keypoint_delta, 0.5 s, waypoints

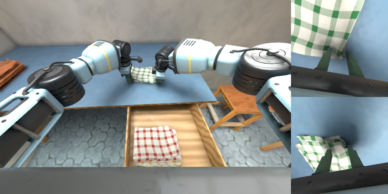R 76 428 486, -6 95 30, -6 30 -95, 40. L -106 433 492, 6 100 6, -6 7 -100, 39. Base. Head 0 52. Camera 1251, 0 78 62, 100 0 0

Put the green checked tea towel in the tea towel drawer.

R500500514500502495501500504 L500500500 E499499
